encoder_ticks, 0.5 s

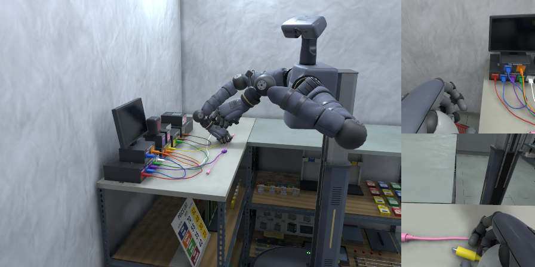R joints 82 37 -120 70 -64 97 67, 419 -335 1, -25 -44 -86, -87 48 1, 13, tips 17 27 106, 18 67 108, 6 43 74, -10 40 66, -22 39 59. L joints 133 110 -109 134 -96 69 -123, 400 360 289, 17 -47 -86, -94 -34 0, 15, tips 17 -26 106, 17 -69 108, 6 -43 74, -10 -40 66, -21 -40 59. Torso joints 768. Base. Camera 356 1632 636, 10 -95 -29, -99 -10 0
2976,2468,682,2840,1324,3157,2806,13,17,27,106,18,67,108,6,43,74,-10,40,66,-22,39,59,3557,3298,802,3572,961,2838,653,15,17,-26,106,17,-69,108,6,-43,74,-10,-40,66,-21,-40,59,768,0,0,2048

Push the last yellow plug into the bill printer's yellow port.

2969,2466,681,2834,1321,3152,2802,9,17,32,106,18,62,108,6,43,74,-10,40,66,-22,40,59,3557,3297,802,3572,961,2838,654,15,17,-26,106,17,-69,108,6,-43,75,-10,-40,66,-21,-40,59,768,0,0,2048
